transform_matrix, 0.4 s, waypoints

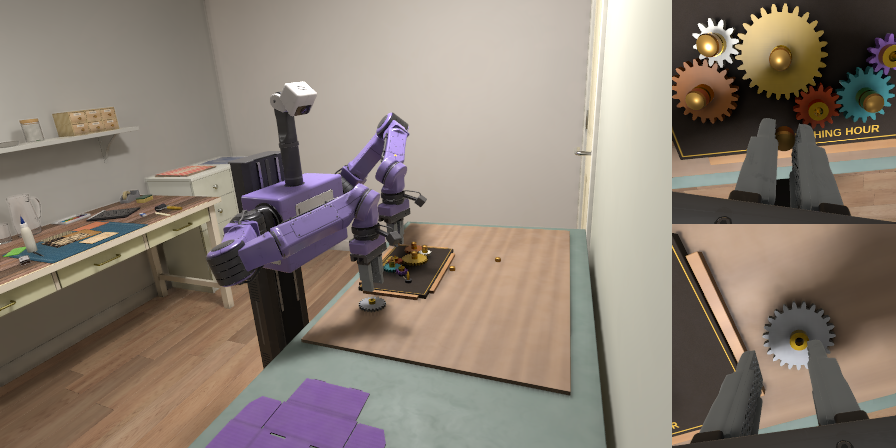R 468 -223 869, 4 1 -100, -1 -100 -1, 38. L 410 17 886, 0 1 -100, -16 -99 -1, 16. Base. Camera 1012 -1064 1356, -58 76 -31, 81 57 -11
right matrix: 0.999 -0.007 0.040 0.468 -0.008 -1.000 0.008 -0.223 0.040 -0.008 -0.999 0.869; gripper: 0.038
left matrix: 0.987 -0.162 -0.003 0.410 -0.162 -0.987 0.010 0.017 -0.005 -0.010 -1.000 0.886; gripper: 0.016
base: 0.000 0.000 0.000

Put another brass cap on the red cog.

right matrix: 1.000 -0.008 0.002 0.470 -0.008 -1.000 0.003 -0.237 0.002 -0.003 -1.000 0.846
left matrix: 0.987 -0.161 0.003 0.418 -0.161 -0.987 0.002 -0.013 0.002 -0.002 -1.000 0.870; gripper: 0.000
